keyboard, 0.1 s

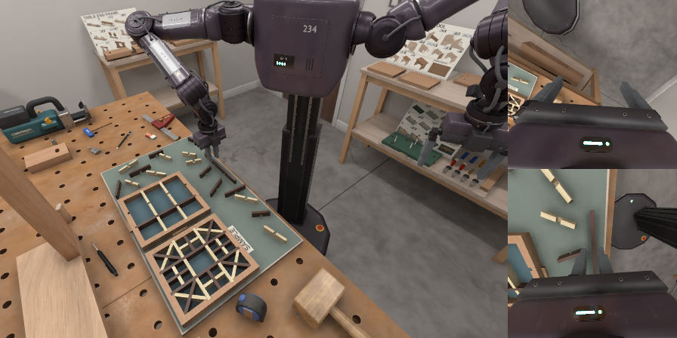R -170 644 767, 0 100 0, 75 0 66, 20. L 442 411 442, 0 100 0, 92 0 -38, 110. Base. Camera 702, -1 68 73, 100 2 0

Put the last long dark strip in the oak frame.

R> w1
